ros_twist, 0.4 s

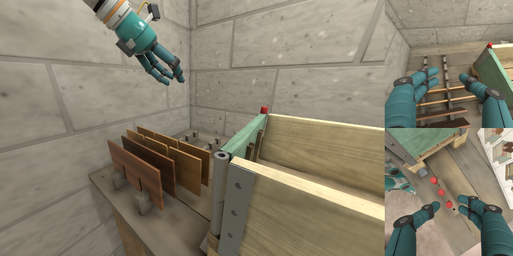R 336 -502 945, 21 29 -93, 81 -58 0, 33, tips 0 -25 145, 12 25 147, -12 25 147. L 477 287 1082, 71 -19 -68, -27 -96 -1, 38, tips 0 28 145, 12 -27 146, -12 -27 146. Base. Head 31 21. Camera 187 48 1077, 80 49 -35, 52 -85 0

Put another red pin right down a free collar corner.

right_twist: {linear: {x: -0.007, y: -0.013, z: -0.050}, angular: {x: -0.02, y: 0.01, z: 0.00}}
right_gripper: {position: 0.034}
right_thumb: {thumb_x: 0.000, thumb_y: 0.000, thumb_z: 0.000}
right_index: {index_x: 0.000, index_y: 0.000, index_z: 0.000}
right_middle: {middle_x: 0.000, middle_y: 0.000, middle_z: 0.000}
left_twist: {linear: {x: 0.000, y: 0.000, z: 0.000}, angular: {x: 0.00, y: 0.00, z: 0.00}}
left_gripper: {position: 0.037}
left_thumb: {thumb_x: 0.000, thumb_y: 0.000, thumb_z: 0.000}
left_index: {index_x: 0.000, index_y: 0.000, index_z: 0.000}
left_middle: {middle_x: 0.000, middle_y: 0.000, middle_z: 0.000}
cmd_vel: {linear: {x: 0.000, y: 0.000}, angular: {z: 0.000}}
head: {pan: 0.00, tilt: 0.00}
